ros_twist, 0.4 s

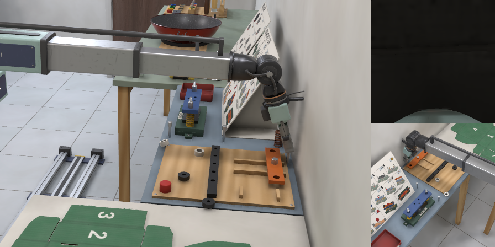R 1025 28 860, 34 -1 -94, -1 -100 0, 27. Camera 813 -1337 1487, -5 92 -39, 100 7 4

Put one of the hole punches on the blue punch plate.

twist: {linear: {x: 0.000, y: 0.000, z: 0.000}, angular: {x: 0.00, y: 0.00, z: 0.00}}
gripper: {position: 0.001}
